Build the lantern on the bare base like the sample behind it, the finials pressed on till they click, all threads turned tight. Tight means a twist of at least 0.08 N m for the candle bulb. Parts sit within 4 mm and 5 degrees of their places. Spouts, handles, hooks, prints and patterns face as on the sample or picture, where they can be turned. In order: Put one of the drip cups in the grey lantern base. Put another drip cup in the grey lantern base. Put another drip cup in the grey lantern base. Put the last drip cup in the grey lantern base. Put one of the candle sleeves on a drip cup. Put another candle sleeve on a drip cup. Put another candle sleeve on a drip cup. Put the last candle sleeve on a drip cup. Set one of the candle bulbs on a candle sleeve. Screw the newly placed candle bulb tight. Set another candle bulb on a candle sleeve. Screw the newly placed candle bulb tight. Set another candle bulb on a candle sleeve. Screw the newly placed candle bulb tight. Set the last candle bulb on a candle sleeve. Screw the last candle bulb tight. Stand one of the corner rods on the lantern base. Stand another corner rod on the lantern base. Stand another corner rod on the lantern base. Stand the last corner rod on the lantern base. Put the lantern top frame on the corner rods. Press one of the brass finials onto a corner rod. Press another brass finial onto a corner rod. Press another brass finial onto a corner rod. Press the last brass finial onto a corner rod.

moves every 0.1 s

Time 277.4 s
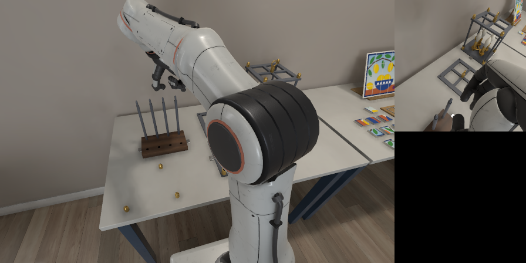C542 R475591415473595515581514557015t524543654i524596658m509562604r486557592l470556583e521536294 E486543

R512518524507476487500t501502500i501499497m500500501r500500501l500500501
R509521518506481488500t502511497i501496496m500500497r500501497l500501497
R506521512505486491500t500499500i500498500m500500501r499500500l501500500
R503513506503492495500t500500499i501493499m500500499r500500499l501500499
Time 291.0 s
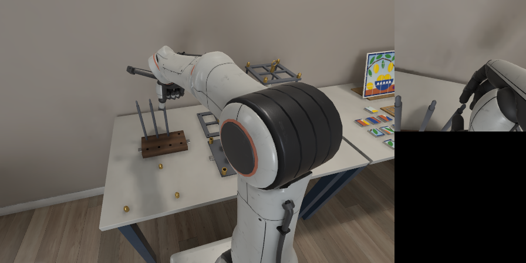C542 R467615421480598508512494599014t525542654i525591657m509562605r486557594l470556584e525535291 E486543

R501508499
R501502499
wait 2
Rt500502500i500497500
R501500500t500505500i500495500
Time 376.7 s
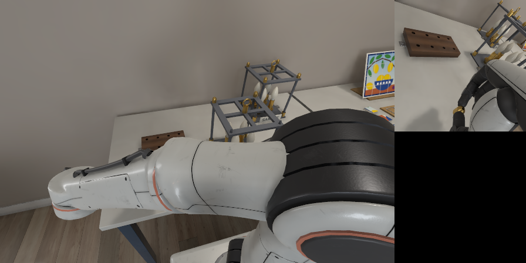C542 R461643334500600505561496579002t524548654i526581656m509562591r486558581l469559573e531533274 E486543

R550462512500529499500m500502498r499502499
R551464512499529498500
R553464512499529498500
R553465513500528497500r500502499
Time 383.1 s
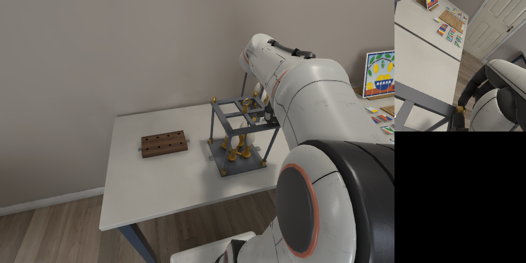C542 R579605378505600500600495507006t524546654i526583657m509564589r486561580l469559572e533533268 E486543

Rt500491500i498511500m500498507r500499502l501498505
Rt500494500i499509500m500499508r500497509l500498505
Rt500498500i499505500m500500508r500498506l501497508
R500499500m499500508r500499504
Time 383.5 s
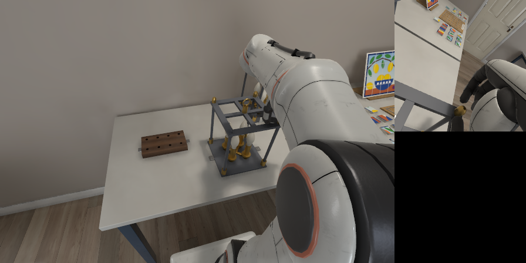C542 R579605378505600500600495507017t524539654i524593657m509563597r486558587l469557578e533533268 E486543

R500490500m499499507r500500503l500500504
R500478500500499500500m500499506l500500503
R506470505499494499500m500500503r500500503
R514469513497488499500r500500503l501500502
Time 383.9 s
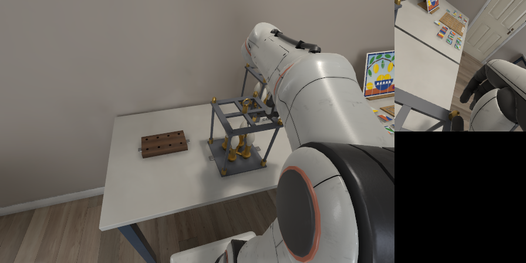C542 R580597379506600500599494511016t524540654i524593657m509561605r486558590l469556583e533533268 E486543

R524475526496479499500r500500503l501500502
R532483537495471499500r500500503
R535493544495464497500r500499502
R533503548495460496500
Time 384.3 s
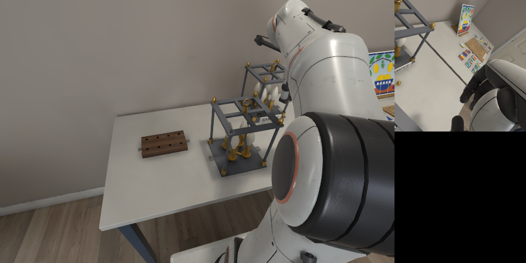C542 R593590393509599493586496551016t524540654i524593657m509562605r486558593l470556585e534533277 E486543

R525513545497460495500
R518520540499462494500i500499500
R512522533500465494500
R508523528501468494500
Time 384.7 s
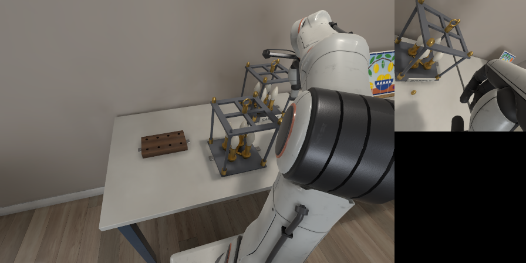C542 R601596409518598493550497586016t524540654i524593657m509562605r486557594l470556585e539535288 E486543

R506525525501470495500
R504525520501472495500
R503525518502473496500
R501525516502475496500
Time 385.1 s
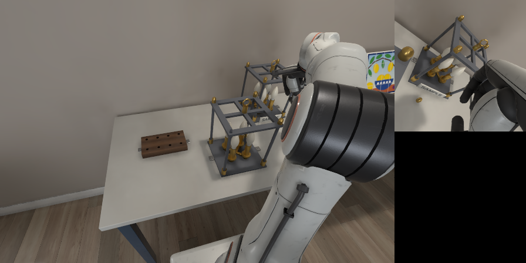C542 R604606420528596501507496600016t524540654i524593657m509562605r486557594l470556585e544536294 E486543

R502526515502475496500
R501527514503475497500
R501528513503475497500
R500530513503474497500
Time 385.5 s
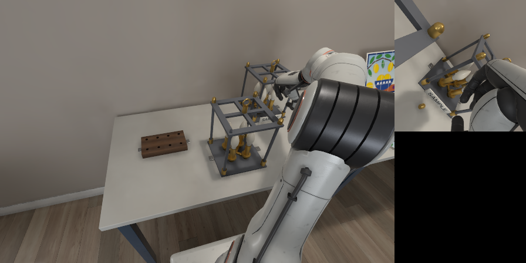C542 R605619429531594516465496594016t524540654i524593657m509562605r486557594l470556585e550540301 E486543

R500532513503473497500
R500535514503472497500
R501540514504470497500
R501545515505468497500
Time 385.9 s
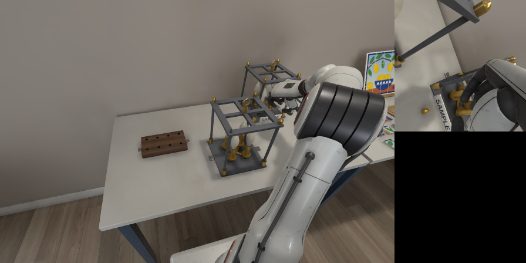C542 R605634436527591532429496570016t524540654i524593657m509562605r486557594l470556585e560548313 E486543

R501549516505469498500
R500551517504471498500
R500545513504478499500
R500533507503485500500
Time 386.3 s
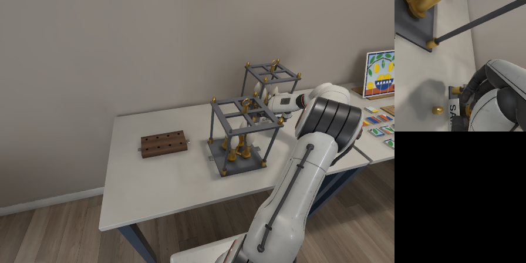C542 R605653443515588545407496537016t524540654i524593657m509562605r486557594l470556585e573564327 E486543

R500517502502492500500
R499505500
hold
hold
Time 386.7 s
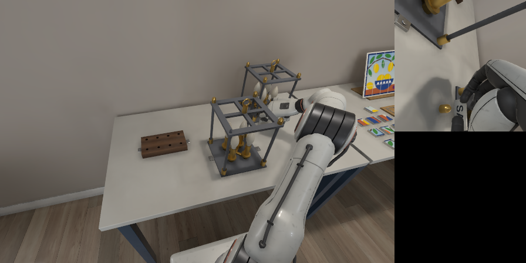C542 R605659445510587549404495527016t524540654i524593657m509562605r486557594l470556585e575569330 E486543

hold
hold
hold
R499498499
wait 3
R496507498
R494515497499500500500
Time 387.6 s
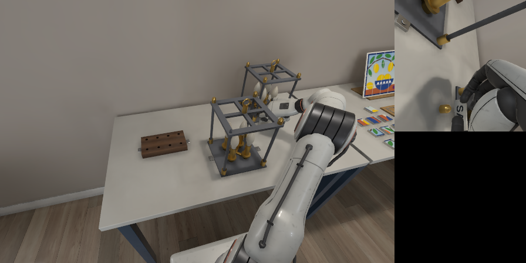C542 R605660445510587548404495528016t524540654i524593657m509562605r486557594l470556585e575569330 E486543

R495518498
R498515499
R499509498
hold
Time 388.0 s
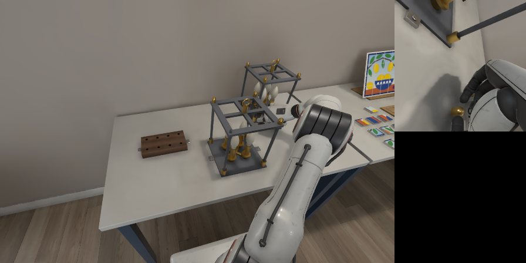C542 R603668444510588547404496528016t524540654i524593657m509562605r486557594l470556585e575571331 E486543

hold
hold
R500500499t500502500i500497500
Rt501505500i501495500
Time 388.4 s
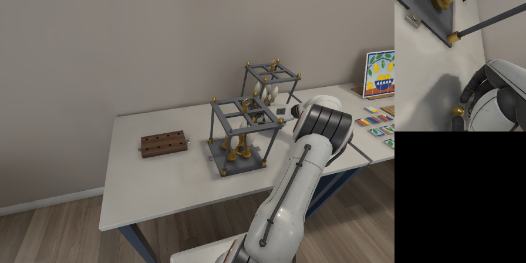C542 R604668444510588547404496528014t524541654i524592657m509562605r486557594l470556585e575571331 E486543

Ri501494499
Rt500503500i501494499
Rt499502500i500495500
Ri500495500
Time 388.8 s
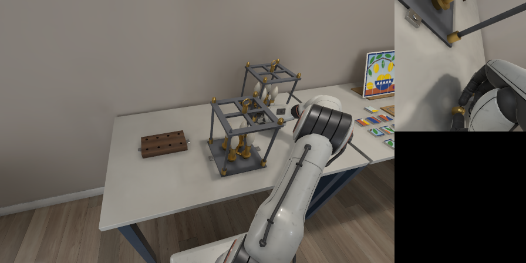C542 R604668444510587547404496528006t524546654i525585657m509562605r486557594l470556585e575571331 E486543

Rt500503500i500495500
Rt500503500i500495500
Rt500504500i500495500
Rt500501499i500498499
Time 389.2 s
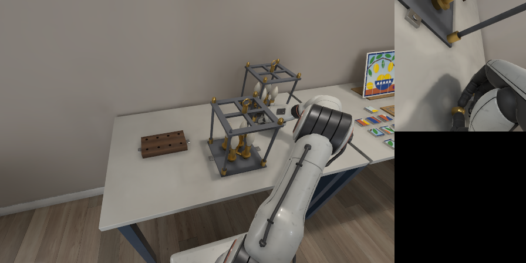C542 R604668444510587547404496528003t524548655i525581658m509562605r486557594l470556585e575571331 E486543

Rt501504498i501496497m500500497r500501497l500500497
Rt502507496i502493495m500500495r500500496l501500496
R499498499t501508497i501492496r500500496
R499492499t501509497i501492497m500500495r500500496l501501496
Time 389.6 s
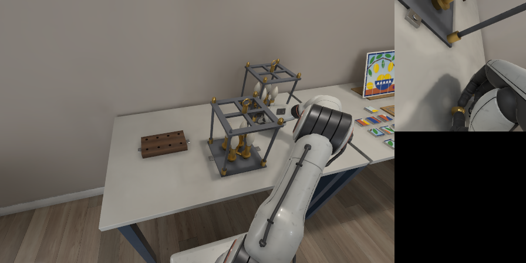C542 R603667444510588547404496528002t524548654i526580656m509562600r486557590l470556581e575571331 E486543

R499483499m500500496r499500496
R499473496501501500500i502491496m500500496r499500496l501501497
R497467491500503501500m500500496r500501496l500501497
R496464486500506501500t501509496m500500496r500501496l500501497
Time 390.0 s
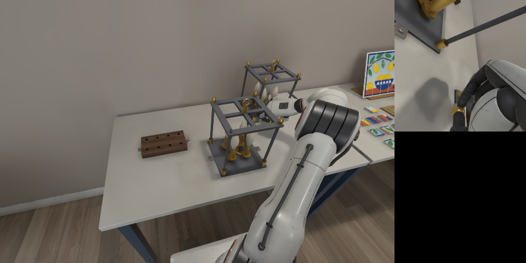C542 R603656442511587548405495531001t524549655i526580657m509562595r486558585l470557576e573565328 E486543

R494465482499508501500m500500496r500501496l500501497
R493467480499509501500m500501496r500501497l500501497
R492468479499510501500
R491469478499510501500m500502498r499502498l500501498
